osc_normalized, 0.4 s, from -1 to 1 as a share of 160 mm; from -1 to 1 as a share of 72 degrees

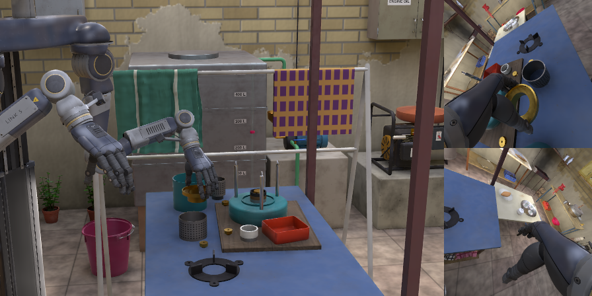R 463 -204 331, 0 0 -100, 100 0 0, 96, tips 15 -12 123, 21 106 124, 4 106 125, -13 107 122, -28 104 102. L 329 391 111, -1 -1 -100, -87 49 0, 95, tips 14 10 124, 21 -101 126, 4 -99 125, -13 -94 121, -28 -106 101. Base. Camera 1268 -1162 735, -46 85 -26, 88 48 -1

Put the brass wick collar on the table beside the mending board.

[0.000, 0.000, 0.000, 0.000, 0.000, 0.000, -1.00, 0.000, 0.000, 0.000, 0.000, 0.000, 0.000, 0.000, 0.000, 0.000, 0.000, 0.000, 0.000, 0.000, 0.000, 0.000, -0.001, -0.004, -0.404, 0.000, 0.000, 0.000, -0.66, 0.000, 0.000, 0.000, 0.000, 0.000, 0.000, 0.000, 0.000, 0.000, 0.000, 0.000, 0.000, 0.000, 0.000, 0.000, 0.000, 0.000, 0.000]
